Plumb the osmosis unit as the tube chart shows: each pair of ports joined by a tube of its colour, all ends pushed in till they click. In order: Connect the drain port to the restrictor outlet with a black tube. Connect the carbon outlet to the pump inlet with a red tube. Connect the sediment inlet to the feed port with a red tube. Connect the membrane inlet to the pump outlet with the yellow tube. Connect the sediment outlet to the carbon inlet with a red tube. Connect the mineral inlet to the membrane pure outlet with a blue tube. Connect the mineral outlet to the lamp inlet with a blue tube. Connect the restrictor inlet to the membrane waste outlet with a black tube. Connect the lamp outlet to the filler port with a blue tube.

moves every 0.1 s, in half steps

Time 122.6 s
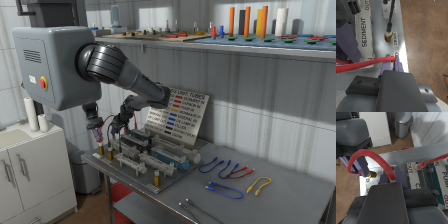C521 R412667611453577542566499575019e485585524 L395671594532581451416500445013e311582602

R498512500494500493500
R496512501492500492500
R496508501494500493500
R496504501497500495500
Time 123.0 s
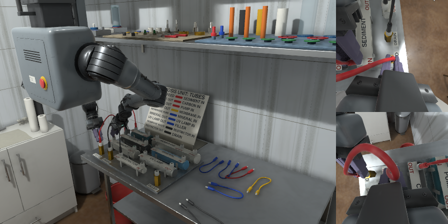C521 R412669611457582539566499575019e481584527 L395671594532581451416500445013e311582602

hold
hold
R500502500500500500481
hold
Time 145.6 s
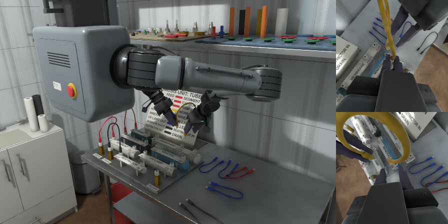C521 R519635541466582546590515541036e566553442 L504627545554583484472500404012e400589582

R479524530485522499500
R486524520492510500500
R493518512498504500464
R498512507
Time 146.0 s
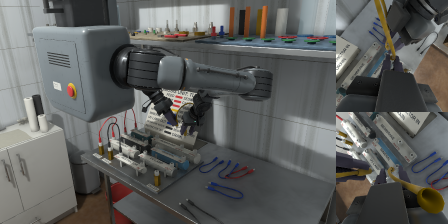C521 R515639546470585543594518530036e564556451 L504627545554583484472500404012e400589582

R499506502
hold
hold
hold
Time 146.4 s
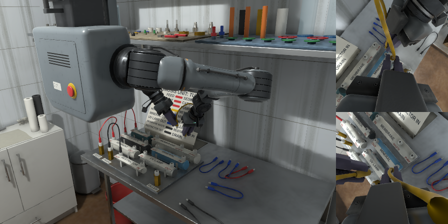C521 R515640546470585543594518530012e564556451 L504627545554582484472500404012e400589582

hold
hold
hold
B500505500
B500517500
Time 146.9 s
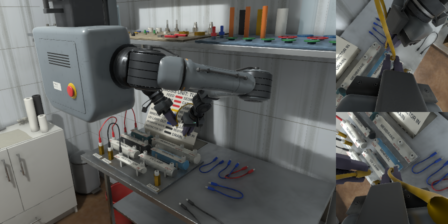C521 R515640546470585543594518530011e563556452 L503627545554582484472500404012e400589582

L497500503 B500531500
B499537500
B499533500
B500518500
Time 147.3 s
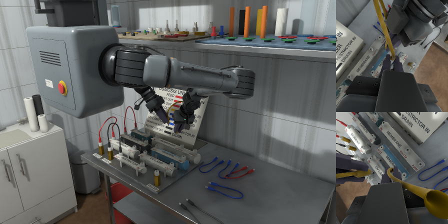C521 R503640556470585543594518530011e553556461 L492627555554583484472500404012e389589592

hold
hold
hold
hold
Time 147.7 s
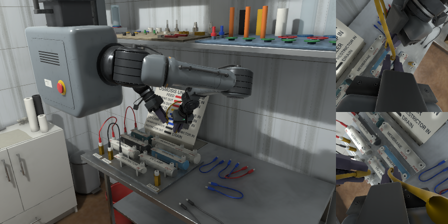C521 R503640556470585543594518530011e552556462 L492627555554582484472500404012e389589592

hold
R500500500
hold
hold
hold
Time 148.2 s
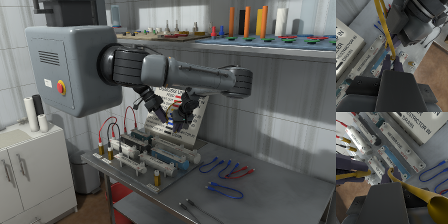C521 R503640556470585543594518530011e552556462 L492627555554582484472500404012e388589592

R496502507 L496504509500496500500
R490506519501502498500 L490512525500492502500e482490511
R478514545503506495500 L475526556501480504500e460488512
R468522570505510495500 L464540587499470504500e438494507
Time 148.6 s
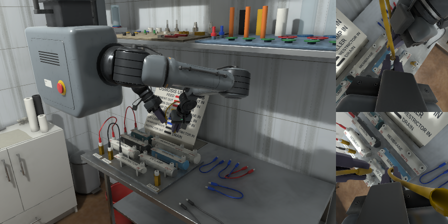C521 R501642561473585544595516528011e550558467 L489630561554583489479500402012e384588594

R458528587506512492500 L454550606499462504500e426498502
R455530592508512492500 L450554615501458504500e425496498
R455530592508512492500 L449554620502456501500e429494495
R455530594508514492500 L449556618502456501500e435494494
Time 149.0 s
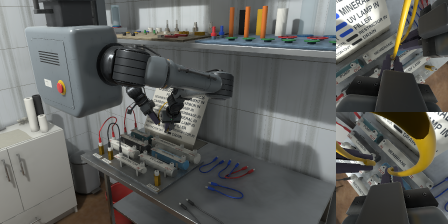C521 R491648581481584551597510520011e540565484 L479642586552585505510500400012e368587594

R453530594506514492500 L451554617502458500500
R455528594506514492500 L451554617501458498500
R457530591508512492500e417524572 L450554615503458495500
R459532584508512492500e415520564 L452554607503460495500
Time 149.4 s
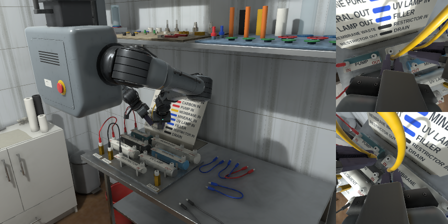C521 R481655601491582556599503511011e524571501 L468654612549584522541500409012e358586592

R468532563506508492500 L464548581503470495500
R481532542505506495500 L478542551501480496500
R495530520 L491534523
R501526504 L499528504
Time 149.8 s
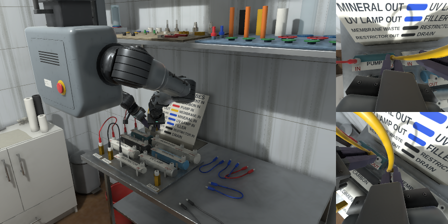C521 R476662612497580559600499506011e510575509 L462663625547583531555500417012e355588590

R502516500 L502516500
R502508500 L502508500
hold
hold
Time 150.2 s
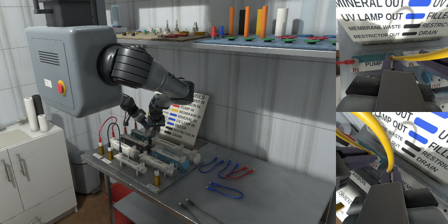C521 R476664611497580559600499506011e509576508 L462666625547583531555500416012e356589589

hold
L500500500
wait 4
R500502500 L498502500500498500500
R500508500498500500500 L498508500
R500516500 L498516499500500502500
R500526502 L498524499
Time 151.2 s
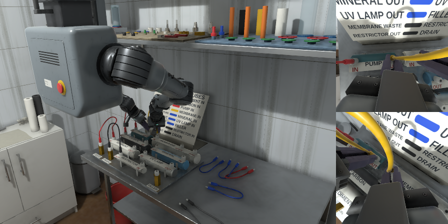C521 R476666612497581559600500506011e508577509 L462667625546583531555500417012e356589589

R500534498 L500530498
R502538491498500500500 L497536497
R501546481494500500500 L494536493499500502500
R501550479490500500500 L492538492497500505500
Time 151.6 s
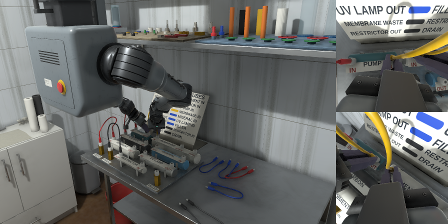C521 R476668612496579561600500506012e507579508 L462671624547583531555500417012e356591587

R500550475487500499500 L491532490
R502550475
hold
hold
R501538479487500499500 L494524491
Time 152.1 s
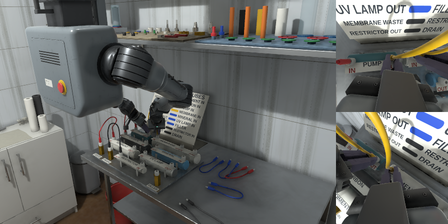C521 R476669612496579561600500506012e508580507 L462671625547582531555500417012e356591587

R501526485489500499500e481496513 L495516495
R501512489491500498500 L498508499499500502500
R502502493494500500500 L500502500
R502498493 L500500500500498502500
